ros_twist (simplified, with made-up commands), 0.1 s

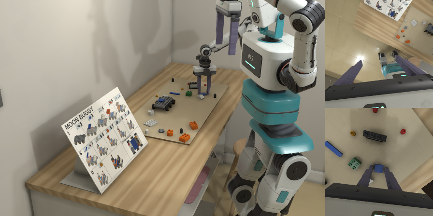R 164 -587 23, 0 0 -100, -100 -4 0, 44. L 330 174 530, 0 0 -100, 0 -100 0, 128. Base. Camera 818 1492 923, -17 -89 -42, -98 19 0

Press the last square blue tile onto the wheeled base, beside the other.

right_twist: {linear: {x: 0.001, y: 0.001, z: -0.003}, angular: {x: 0.00, y: 0.00, z: 0.00}}
right_gripper: {position: 0.040}
left_twist: {linear: {x: 0.000, y: 0.000, z: 0.000}, angular: {x: 0.00, y: 0.00, z: 0.00}}
left_gripper: {position: 0.128}
cmd_vel: {linear: {x: 0.000, y: 0.000}, angular: {z: 0.00}}
